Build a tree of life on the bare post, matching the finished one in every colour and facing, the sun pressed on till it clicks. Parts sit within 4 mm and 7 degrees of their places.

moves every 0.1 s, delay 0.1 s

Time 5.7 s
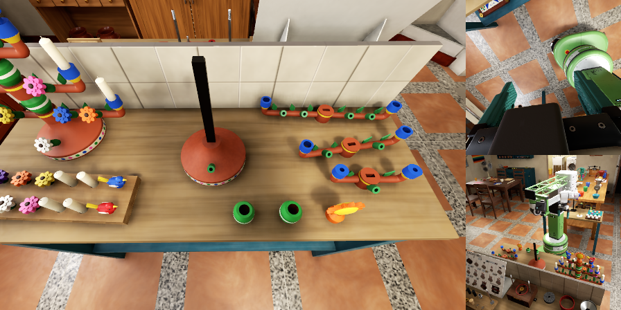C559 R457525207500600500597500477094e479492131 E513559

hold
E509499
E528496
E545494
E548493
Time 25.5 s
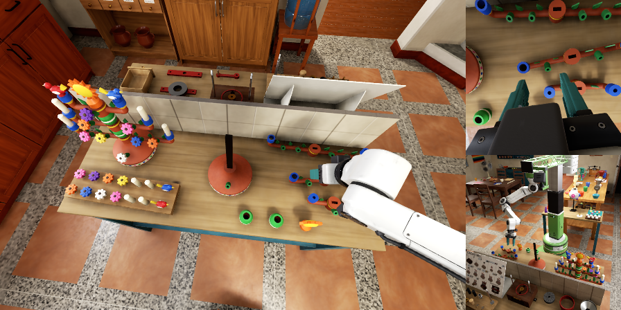C563 R571635306501593538600500498051e617561215 E520563

R520518553515508499500e477529512
R519518552513506498500e476525516
R518517548512505498500e475522518
R514514537510504498500e479518514
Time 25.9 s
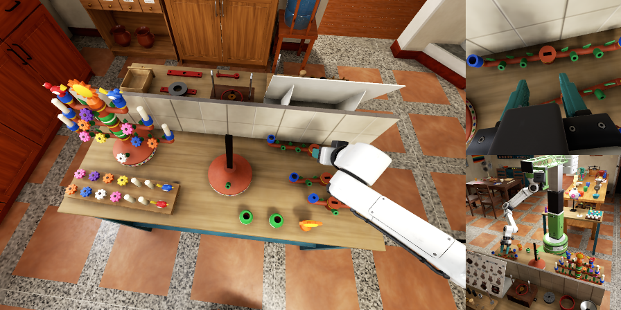C563 R580643328508583555599500487051e608572221 E520563

R510510524507503499500
R505505511
R501501504502501500500
hold
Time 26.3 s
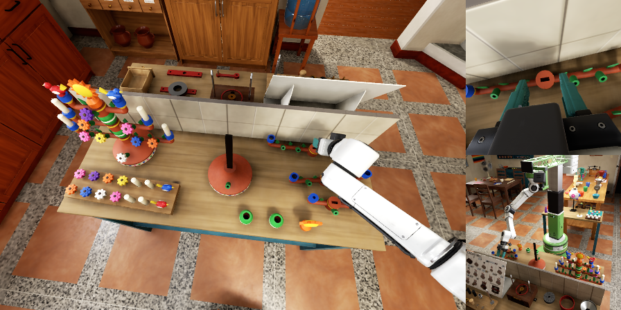C563 R584648339511577562598500482051e602577225 E520563

R500500500
hold
R500504501
R501510504
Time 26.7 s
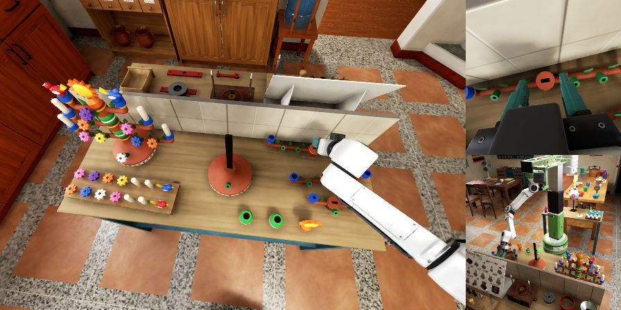C563 R584648340512577563598500482051e601578225 E520563

R501517506
R501522508500499500500
R501523508
R501520507
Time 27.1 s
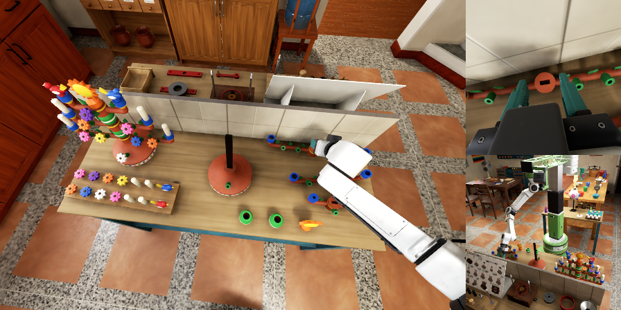C563 R585654342511577563598500482051e597581228 E520563

R501517506
R501515506e489503509
R501513505e490502508
R500511503e492502506
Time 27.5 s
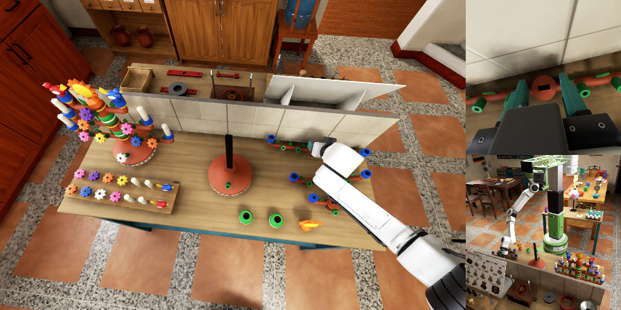C563 R585662345511577563598500483051e592583231 E520563

R500507502
hold
R501500500
hold
